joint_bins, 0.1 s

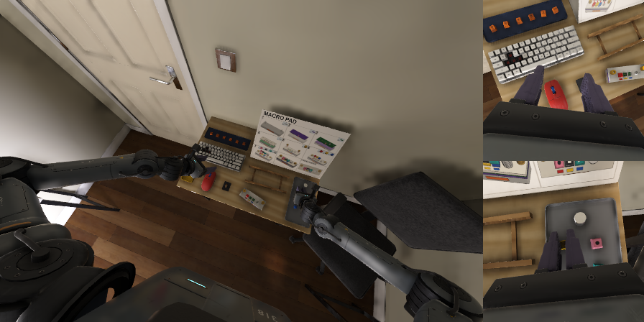R joints 42 46 -100 92 6 -42 -92, 479 -220 41, 63 7 -78, 11 -99 0, 13. L joints 31 74 -71 125 -21 -32 -104, 405 251 201, 51 -29 -81, -50 -87 0, 60. Torso joints 635. Base. Camera 213 19 902, 34 12 -93, 34 -94 0

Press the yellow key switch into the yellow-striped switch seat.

132 130 126 139 123 128 120 1 128 129 128 128 128 128 128 163 128 128 128 128
